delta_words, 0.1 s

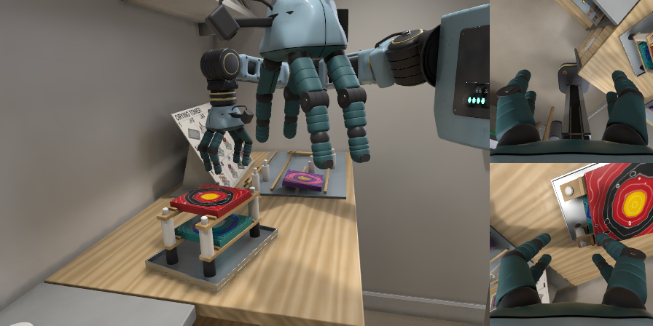R -53 202 756, 0 100 0, -75 0 -66, 63, tips 19 -37 131, 19 42 131, -19 42 131, -19 -41 131. L 56 70 341, 0 100 0, -34 0 94, 112, tips 19 66 131, 19 -66 131, -19 -66 131, -19 66 131. Base. Camera 372, -2 26 96, 100 6 0

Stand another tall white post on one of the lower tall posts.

R right 18 down 4 away 56 cw 9 close 20t500512500i500489500m500489500r500512500 L right 0 tipaway 0
